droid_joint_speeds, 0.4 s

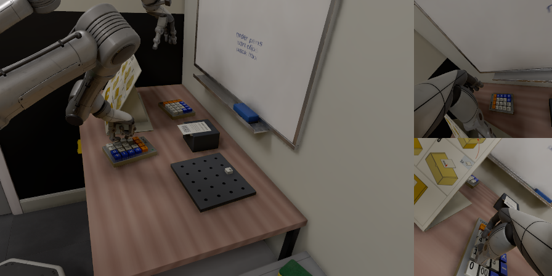R joints 116 23 -119 120 56 -63 142, 564 70 803, 2 2 -100, 99 -12 1, 5, tips 17 36 123, 19 66 124, 7 48 72, -10 45 64. L joints 116 41 -96 47 -91 81 -122, 799 162 1113, 0 0 -100, -87 -49 0, 104, tips 9 10 133, 25 -112 135, 6 -113 135, -11 -113 131. Torso joints 569. Base. Camera 214 -817 1379, 56 65 -51, 79 -61 8

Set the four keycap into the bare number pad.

[-0.02, -0.01, -0.01, -0.01, -0.02, -0.01, 0.01, 1.00, 0.000, 0.000, 0.000, 0.000, 0.000, 0.000, 0.000, 0.000, 0.000, 0.000, 0.000, 0.000, 0.00, 0.00, 0.00, 0.00, 0.00, 0.00, 0.00, 0.00, 0.000, 0.000, 0.000, 0.000, 0.000, 0.000, 0.000, 0.000, 0.000, 0.000, 0.000, 0.000, 0.000, 0.000, 0.000, 0.000]
